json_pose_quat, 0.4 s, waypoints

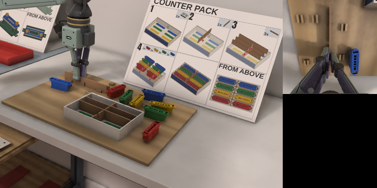R 771 35 863, 0 0 -100, -100 7 0, 2. Camera 44 -477 1236, 83 34 -43, 42 -90 10
{"arm": {"position": [0.771, 0.035, 0.863], "rotation": [0.001, 0.682, -0.732, -0.001], "gripper": 0.002}}

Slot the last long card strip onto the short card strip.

{"arm": {"position": [0.742, 0.008, 0.910], "rotation": [0.001, 0.681, -0.732, -0.002], "gripper": 0.000}}
